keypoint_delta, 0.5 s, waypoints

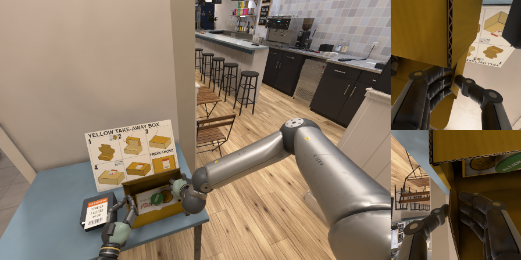R -66 602 487, -26 58 77, -95 -3 -30, 14, tips 0 -17 144, 23 14 147, 0 15 147, -23 14 147. L -269 598 389, -1 -11 99, -100 -3 -1, 0, tips 0 6 141, 23 -9 145, 0 -9 145, -23 -9 145. Base. Camera 734, 0 56 83, 100 0 0

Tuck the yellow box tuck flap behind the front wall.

R515469457508501503490500497t500495500i500505500m500504500r500505500 L500500500501500500501500500t500487493i500509496m500510495r500508496 B500500500
